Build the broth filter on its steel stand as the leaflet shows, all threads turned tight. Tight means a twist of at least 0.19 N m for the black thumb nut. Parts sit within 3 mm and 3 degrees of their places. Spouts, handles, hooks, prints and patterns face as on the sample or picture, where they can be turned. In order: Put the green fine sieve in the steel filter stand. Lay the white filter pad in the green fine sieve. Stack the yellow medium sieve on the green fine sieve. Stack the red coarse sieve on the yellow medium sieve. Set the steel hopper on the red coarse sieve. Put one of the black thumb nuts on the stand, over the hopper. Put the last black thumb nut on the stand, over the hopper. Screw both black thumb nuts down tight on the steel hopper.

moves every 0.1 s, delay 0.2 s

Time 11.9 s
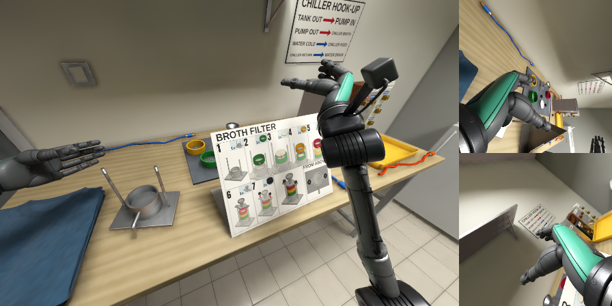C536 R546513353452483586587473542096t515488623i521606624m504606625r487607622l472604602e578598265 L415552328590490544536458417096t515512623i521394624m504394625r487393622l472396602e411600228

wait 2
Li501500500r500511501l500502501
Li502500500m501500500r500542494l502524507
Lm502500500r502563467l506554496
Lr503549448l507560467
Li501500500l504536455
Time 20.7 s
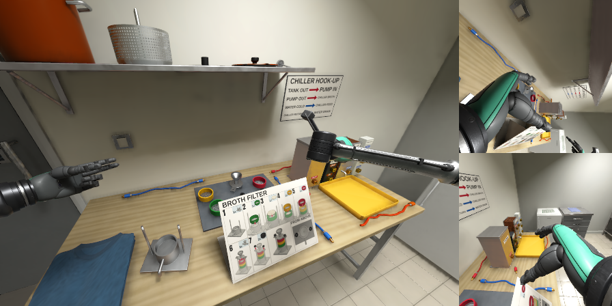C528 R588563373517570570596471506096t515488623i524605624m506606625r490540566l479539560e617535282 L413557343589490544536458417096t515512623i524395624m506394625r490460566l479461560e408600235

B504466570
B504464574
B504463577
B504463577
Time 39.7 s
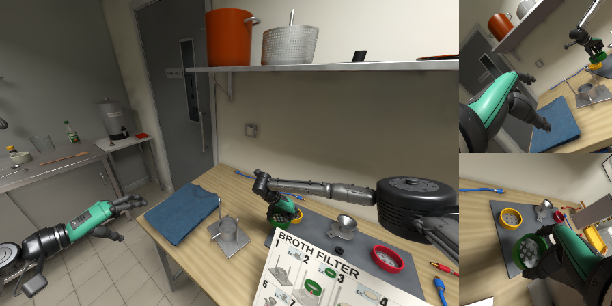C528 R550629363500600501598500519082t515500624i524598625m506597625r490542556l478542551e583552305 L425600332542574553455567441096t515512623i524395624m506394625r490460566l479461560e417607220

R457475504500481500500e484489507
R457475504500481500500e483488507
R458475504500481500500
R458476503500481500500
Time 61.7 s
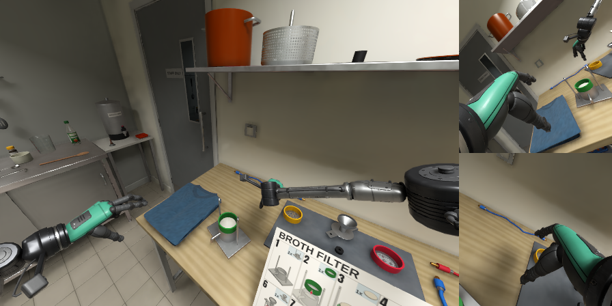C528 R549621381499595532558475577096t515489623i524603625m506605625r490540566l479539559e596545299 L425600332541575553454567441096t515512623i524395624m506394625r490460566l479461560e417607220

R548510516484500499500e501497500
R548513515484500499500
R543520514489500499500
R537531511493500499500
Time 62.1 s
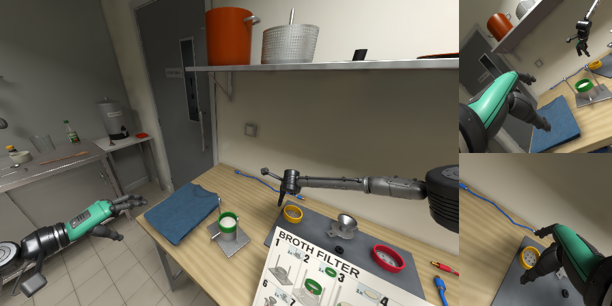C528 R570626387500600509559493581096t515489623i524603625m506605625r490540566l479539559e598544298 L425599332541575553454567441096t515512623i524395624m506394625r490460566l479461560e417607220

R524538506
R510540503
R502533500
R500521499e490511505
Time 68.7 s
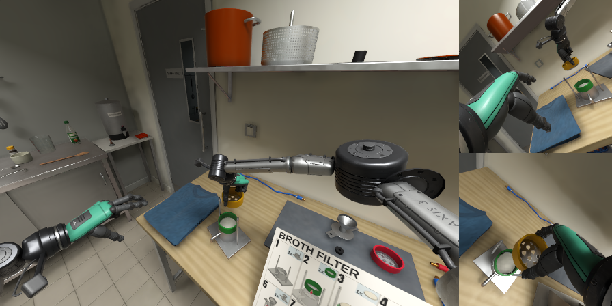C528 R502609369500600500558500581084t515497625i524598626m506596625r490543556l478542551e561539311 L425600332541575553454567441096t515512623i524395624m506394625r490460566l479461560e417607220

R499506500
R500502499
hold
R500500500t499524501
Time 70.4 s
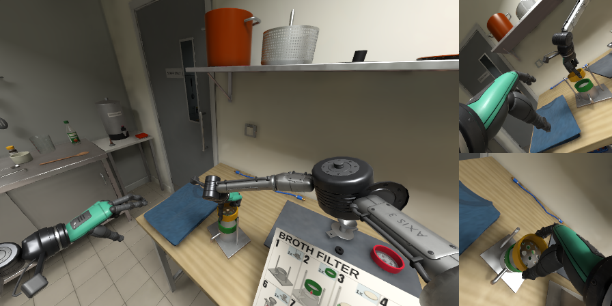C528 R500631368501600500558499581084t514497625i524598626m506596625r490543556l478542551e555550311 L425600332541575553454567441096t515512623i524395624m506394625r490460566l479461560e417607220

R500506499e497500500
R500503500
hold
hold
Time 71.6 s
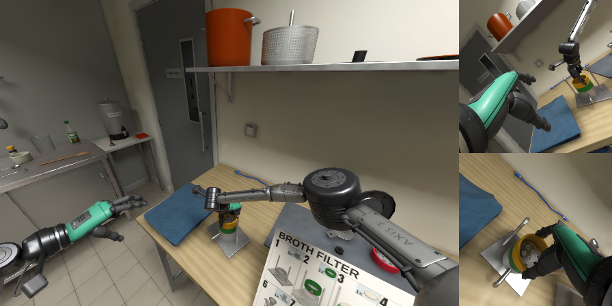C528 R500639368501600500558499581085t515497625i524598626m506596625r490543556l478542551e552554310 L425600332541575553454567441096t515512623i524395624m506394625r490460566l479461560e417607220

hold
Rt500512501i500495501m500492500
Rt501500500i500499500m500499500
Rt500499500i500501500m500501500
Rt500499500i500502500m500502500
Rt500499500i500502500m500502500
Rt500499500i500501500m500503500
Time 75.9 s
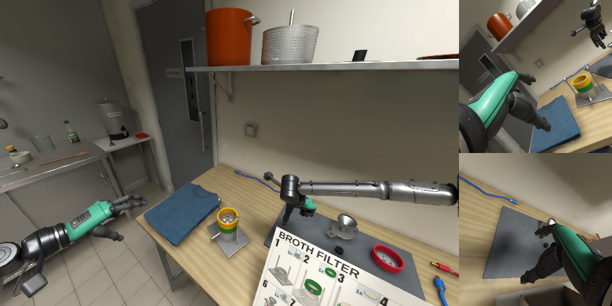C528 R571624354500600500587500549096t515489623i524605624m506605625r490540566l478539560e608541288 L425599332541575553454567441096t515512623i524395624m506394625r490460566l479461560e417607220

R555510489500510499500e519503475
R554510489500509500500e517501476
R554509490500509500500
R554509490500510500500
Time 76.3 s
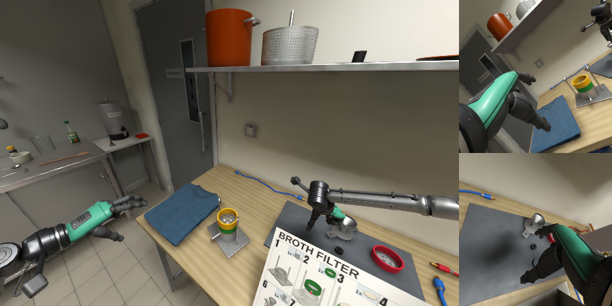C528 R595628349500600500593500536096t515489623i524605624m506605625r490540566l478539560e617542278 L425600332541575553454567441096t515512623i524395624m506394625r490460566l479461560e417607220

R555509489500510500500
R554509490500510500500
R554509489500510499500
R554509489500509499500
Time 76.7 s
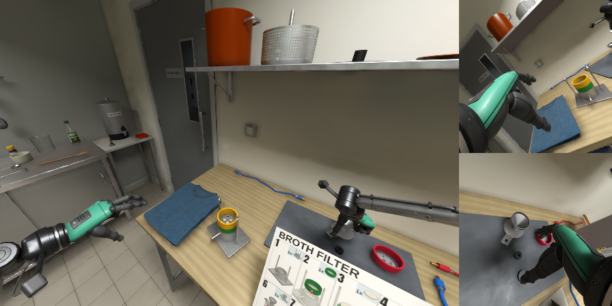C528 R618632345499600500597501522096t515489623i524605624m506605625r490540566l478539560e622543269 L425599332541575553454567441096t515512623i524395624m506394625r490460566l479461560e417607220

R554509490500509500500
R553509490500510500500
R549515490500509500500e499501502
R541523492501507500500e495504512
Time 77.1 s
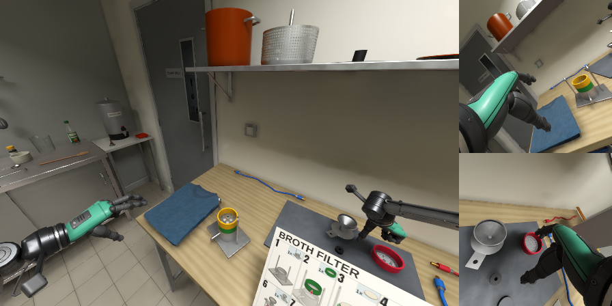C528 R642636340499600499600501508096t515489623i524605624m506605625r490540566l478539560e623544265 L425599332541575553454567441096t515512623i524395624m506394625r490460566l479461560e417607220

R528525495501505499500e493507515
R513523497500503499500e493509513
R503517500e495510507
R500508500
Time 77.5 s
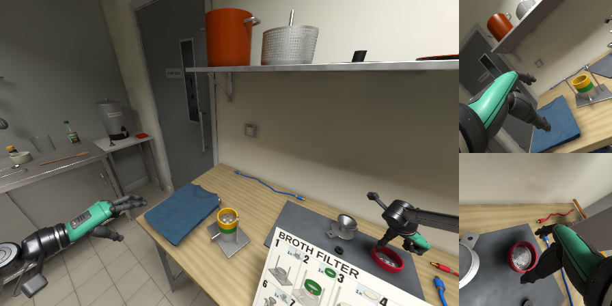C528 R657646337500600500600500499096t515489623i524605624m506605625r490540566l478539560e620547270 L425600332541575553454567441096t515512623i524395624m506394625r490460566l479461560e417607220

R500502499
hold
hold
hold
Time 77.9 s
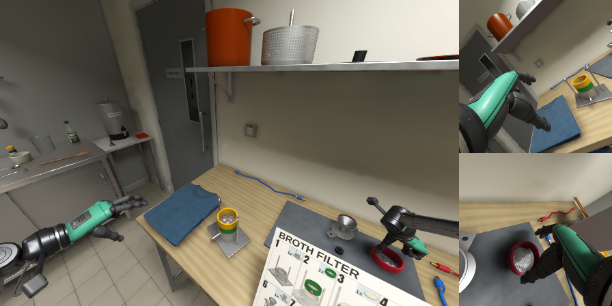C528 R658649337500600500600500498096t515489623i524605624m506605625r490540566l478539560e620549271 L425600332541575553454567441096t515512623i524395624m506394625r490460566l479461560e417607220

hold
hold
hold
R499500500
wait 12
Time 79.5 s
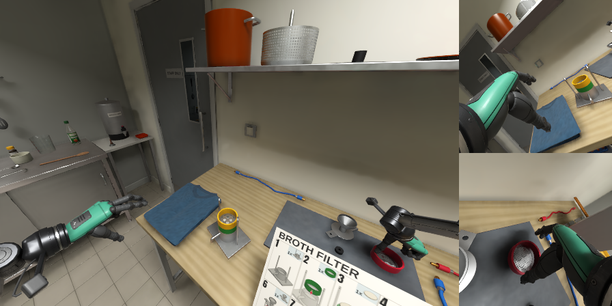C528 R657649337500600500600500498096t515489623i524605624m506605625r490540566l478539560e620549271 L425600332541575553454567441096t515512623i524395624m506394625r490460566l479461560e417607220

R498507498
R497514497
R498516498
R499515500
R499514500
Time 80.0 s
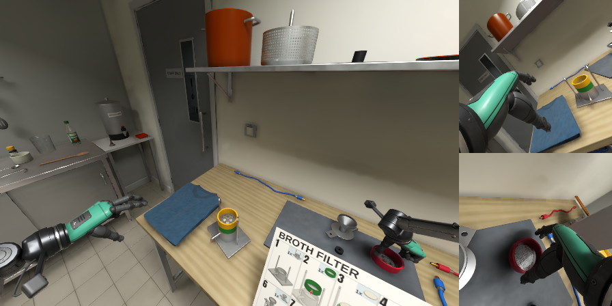C528 R657654336500600500600500498096t515489623i524605624m506605625r490540566l478539560e619551273 L425600332541575553454567441096t515512623i524395624m506394625r490460566l479461560e417607220

R500512500
R500507500
hold
hold
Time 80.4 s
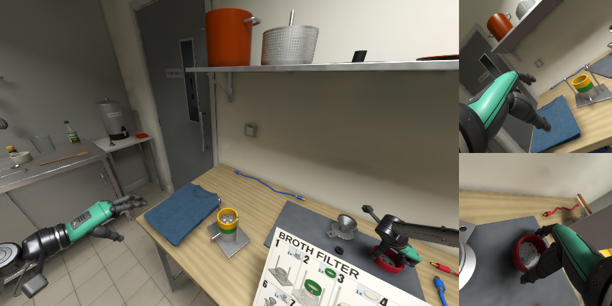C528 R656659336500600500600500498096t515489623i524605624m506605625r490540566l478539560e617554275 L425600332541575553454567441096t515512623i524395624m506394625r490460566l479461560e417607220

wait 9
Rt500509501i500492501m500496500
R500499500t500510501i500491501m500495500
Rt500508501i500493501m500495500
Rt500501500i500499500m500495500
Rm500495500
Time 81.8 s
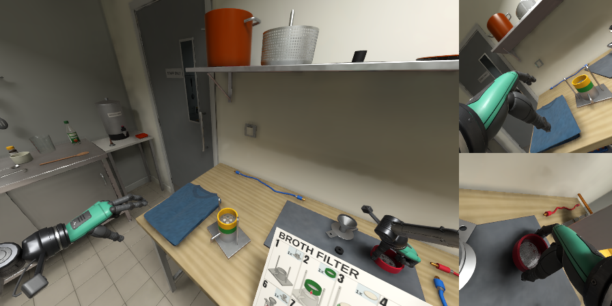C528 R656659336500600500600500498088t515496624i524598625m506601625r490540566l478539560e617554275 L425600332541575553454567441096t515512623i524395624m506394625r490460566l479461560e417607220

Rm500495500
Rt500506501i500498500m500499500
Rt500517502i499493501m500495500r500500499l501500498
Rt500527501i499488502m500490500r500500497
Rt501530500i499485502m500486500l501500497
Rr500500497
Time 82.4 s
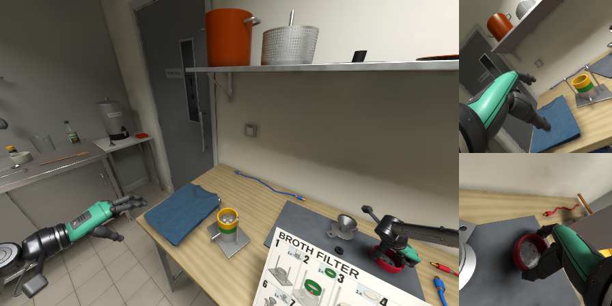C528 R656659336500600500600500498084t515498624i524597625m506597625r490540565l479539558e617554275 L425600332541575553454567441096t515512623i524395624m506394625r490460566l479461560e417607220

Ri499484501r500500497l500500498
R500499500r500500497l500500498
Rr500500497l500501498
R500498500
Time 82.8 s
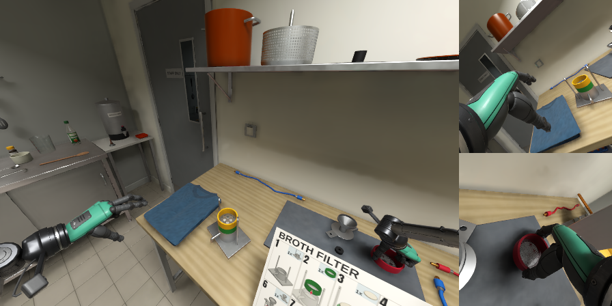C528 R656659336500600500600500498083t515499625i524597625m506597625r490540561l479539556e617554275 L425600332541575553454567441096t515512623i524395624m506394625r490460566l479461560e417607220

Rr500501497l500501498
R500494500
R498483500
R494471501500499500500r499501499l500501498
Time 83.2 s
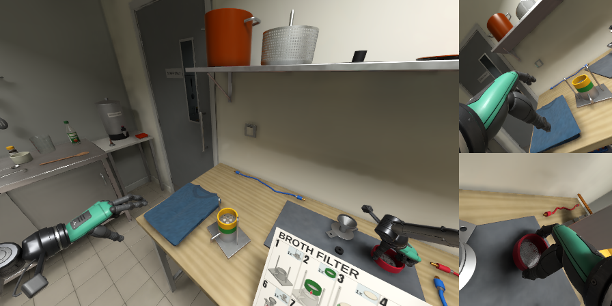C528 R656658336500600500600500498083t515499625i524596625m506597625r490541558l479541553e617553275 L425600332541575553454567441096t515512623i524395624m506394625r490460566l479461560e417607220

R483462503500497500500
R470462505500495500500
R458471508500492500500r500501499
R450480510500490500500
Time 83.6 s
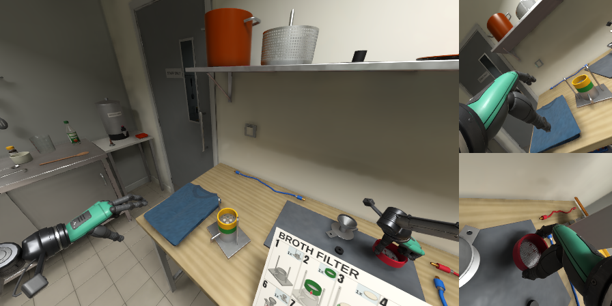C528 R651645338500600500600500501083t515499625i524596625m506597625r490542557l478542551e622547267 L425600332541575553454567441096t515512623i524395624m506394625r490460566l479461560e417607220

R447485511500490500500
R447487511500491501500e497495510
R447488511499491501500
R447488511499491500500
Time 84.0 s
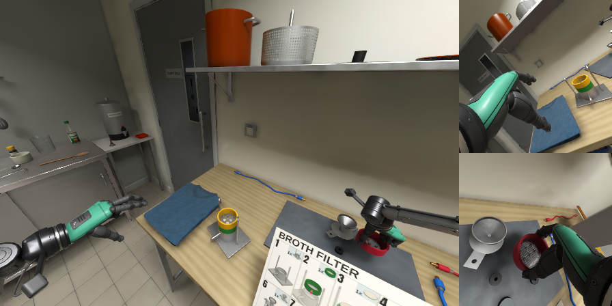C528 R630637342500600501599499515083t515499625i524596625m506597625r490543556l478542551e622545267 L425600332541575553454567441096t515512623i524395624m506394625r490460566l479461560e417607220

R447488510500491500500
R447488510500490501500
R447488510500490501500
R447487510500491500500
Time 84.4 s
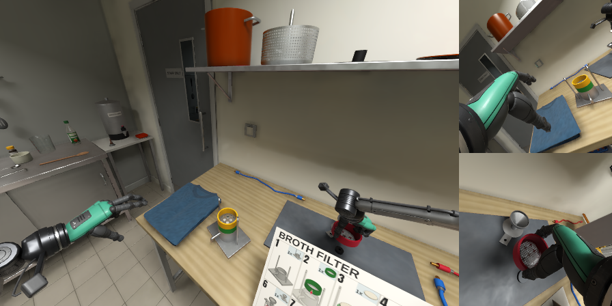C528 R607632346500600500596500528083t515499625i524596625m506597625r490543556l478542551e619544274 L425599332541575553454567441096t515512623i524395624m506394625r490460566l479461560e417607220

R447487511500491500500e484497524
R447487511500491500500e481495526
R447488510499490500500e480495525
R448487510500490501500e477498525
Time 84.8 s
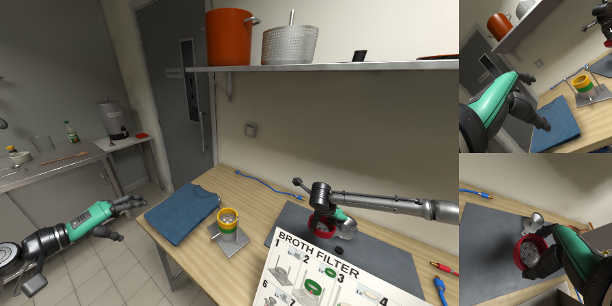C528 R584626351500600500591500542083t515499625i524596625m506597625r490543556l478542551e612543284 L425599332541575553454567441096t515512623i524395624m506394625r490460566l479461560e417607220

R448487510500491501500e476497524
R447487510500491500500e472497525
R447488510500491500500e470499524
R447487510500490501500e471497521
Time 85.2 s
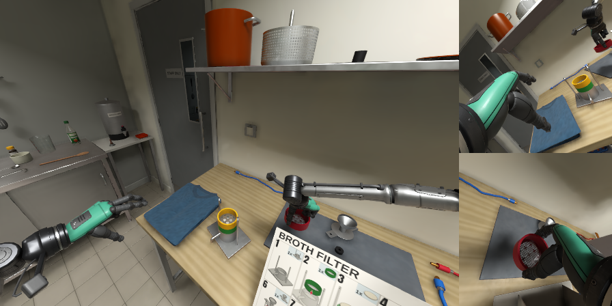C528 R561621356500600500584500554083t515499625i524596625m506597625r490543556l478542551e601542295 L425600332541575553454567441096t515512623i524395624m506394625r490460566l479461560e417607220

R448488511500490501500e467497521
R448487511500491500500e466497519
R447486510500491500500e464498517
R447486510500490500500e463497515
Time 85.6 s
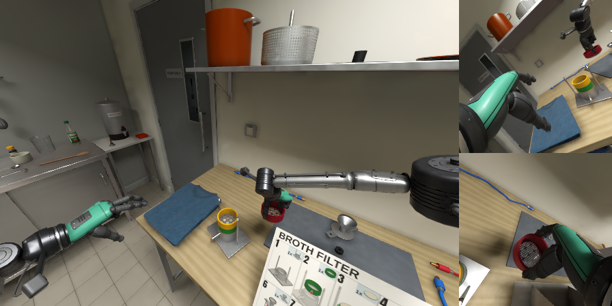C528 R539616360500600500576500565083t515499625i524596625m506597625r490543556l478542551e587540304 L425599332541575553454567441096t515512623i524395624m506394625r490460566l479461560e417607220

R448487510501490500500e462498513
R449489509501491501500e461499511
R451489509500491501500
R458493508500492501500
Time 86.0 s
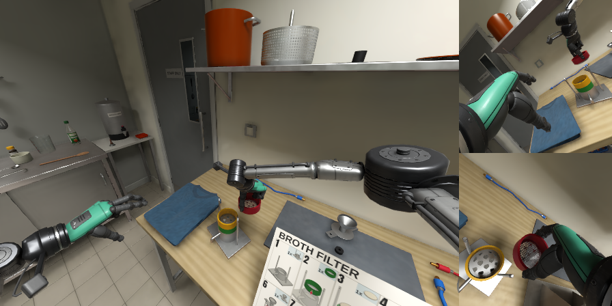C528 R516611365500600500566500575083t515499625i524596625m506597625r490543556l478542551e571539310 L425600332541575552454567441096t515512623i524395624m506394625r490460566l479461560e417607220

R474505505500495500500
R488510502501498500500
R497508501t502528499i497485501
R500504500
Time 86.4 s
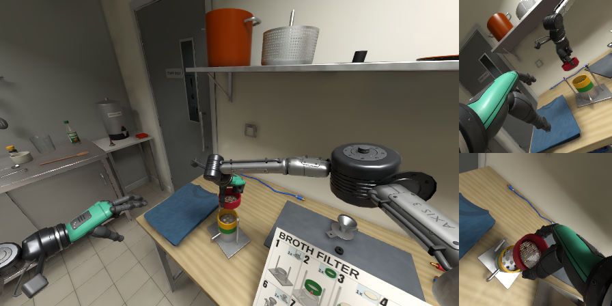C528 R501611368500600499558501581083t515499625i524596625m506597625r490543556l478542551e560541311 L425600332541575553454567441096t515512623i524395624m506394625r490460566l479461560e417607220

hold
hold
hold
R499509500
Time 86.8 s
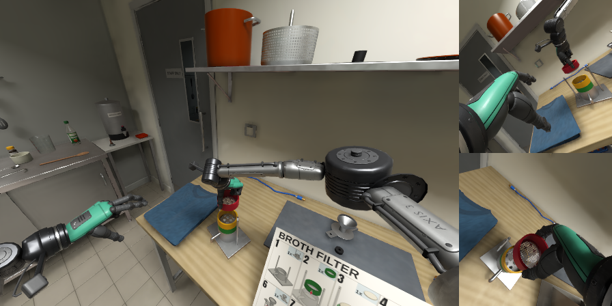C528 R500612368500600500558500581083t516499624i523597625m505597625r490543556l478542551e560542311 L425600332541575553454567441096t515512623i524395624m506394625r490460566l479461560e417607220

R499520500
R499527499e493511500
R500528499
R500522500
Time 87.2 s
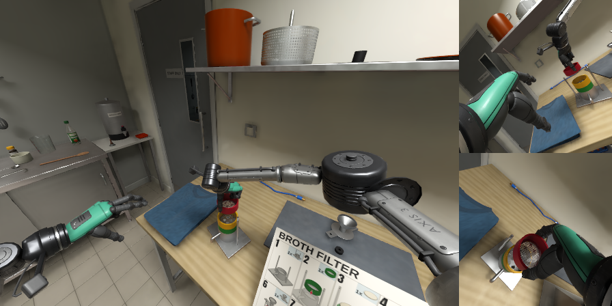C528 R500620368500600500558500581083t516499624i523597625m505597625r490543556l478542551e558545311 L425600332541575553454567441096t515512623i524395624m506394625r490460566l479461560e417607220

R499514500501500501500
R500507500
R500504499t500528500m502486500
hold
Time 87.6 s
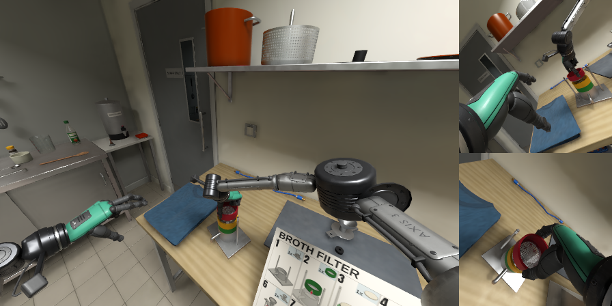C528 R499627368499600501558500581083t516499624i523597625m505597625r490543556l478542551e557549311 L425599332541575553454567441096t515512623i524395624m506394625r490460566l479461560e417607220

R500500500
hold
hold
hold
R500504499500500499500
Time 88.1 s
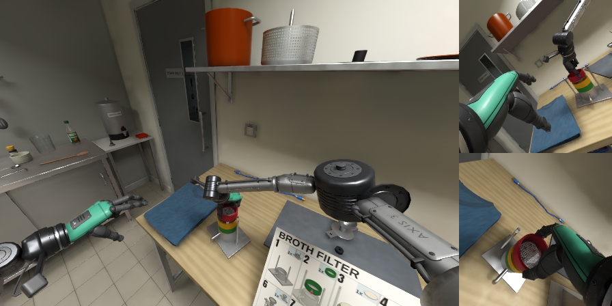C528 R499627368499600501558500581083t515499624i523596625m506597626r490543556l478542551e557549311 L425599332541575553454567441096t515512623i524395624m506394625r490460566l479461560e417607220

R500508499500500498500
R500510499
R500508500
R500505499
hold
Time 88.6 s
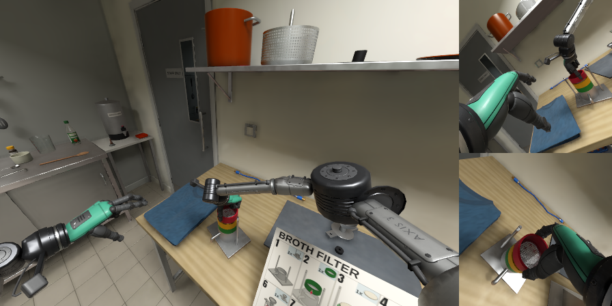C528 R500631368501600501558499581083t515499624i523596625m506597626r490543556l478542551e555551310 L425599332541575553454567441096t515512623i524395624m506394625r490460566l479461560e417607220

hold
hold
Rt501521501i499488502m500490500
Rt500507501i500496501m500496500
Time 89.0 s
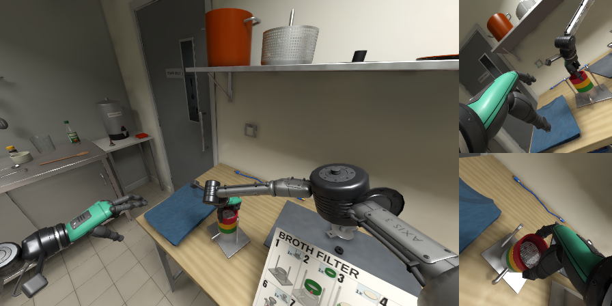C528 R500631368501600501558499581085t514497624i524597626m506597626r490543556l478542551e555552310 L425599332541575553454567441096t515512623i524395624m506394625r490460566l479461560e417607220

Rt500499500i500501500m500501500
hold
Rt500499500i499502500m500502500
Rt500499500i499503500m500503500
Rt500495500i500505500m500506500r500499501l500499501
Rt501493499i500505499m500506500r500497503
Rr500498506l501498505
Rl501499504
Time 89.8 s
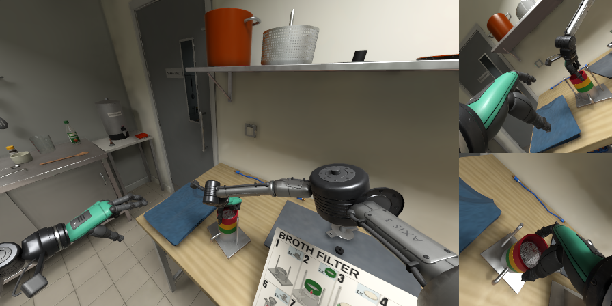C528 R500631368501600501558499581096t515491624i523604625m506604626r490541557l478541551e555552310 L425599332541575553454567441096t515512623i524395624m506394625r490460566l479461560e417607220

Ri501503499r500500503
Ri501504499r500500502l500500502
Ri501505498r500500502
Ri500502499r500500502l500500502
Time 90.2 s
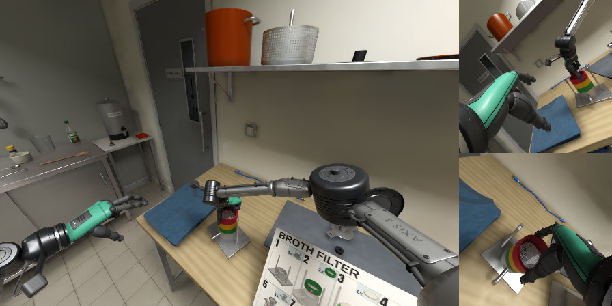C528 R500631368501600501558499581096t515488623i524603625m506605626r490540562l479540556e555552310 L425599332541575553454567441096t515512623i524395624m506394625r490460566l479461560e417607220

Rr500500502l500500502
Rr500500502
Rl500500501
Rr500500501l501500501
hold
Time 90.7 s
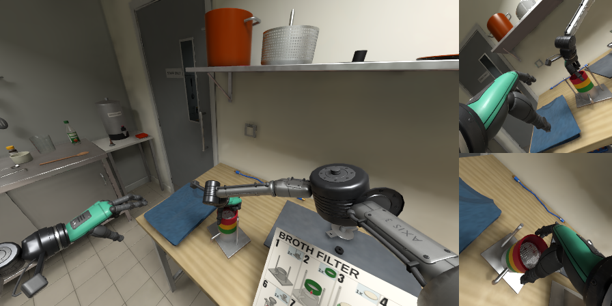C528 R500631368501600501558499581096t515488623i524605624m506605626r490540566l479540559e555552310 L425599332541575553454567441096t515512623i524395624m506394625r490460566l479461560e417607220

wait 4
R500499500
R500496500
R500485500
R503473500e508484502
R515465500500503500500e516478502
R530465500500506500500
